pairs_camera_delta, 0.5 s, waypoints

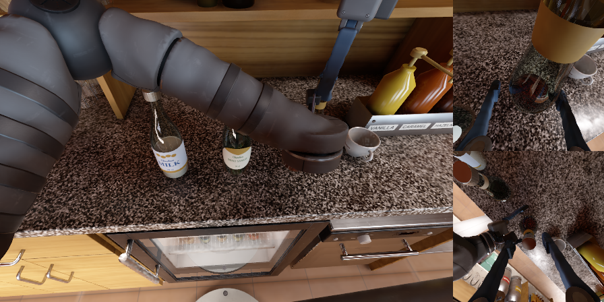R 195 -135 399, 0 65 76, 45 -68 58, 62. L 196 -12 542, 28 1 96, 92 30 -27, 124. Camera 474, 0 -66 -76

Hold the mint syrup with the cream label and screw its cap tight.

R: position x=-4 y=-28 z=-32 rotation rx=+2.9 ry=-33.9 rz=-41.2 | L: position x=-20 y=+27 z=-37 rotation rx=-5.5 ry=-2.4 rz=-4.9
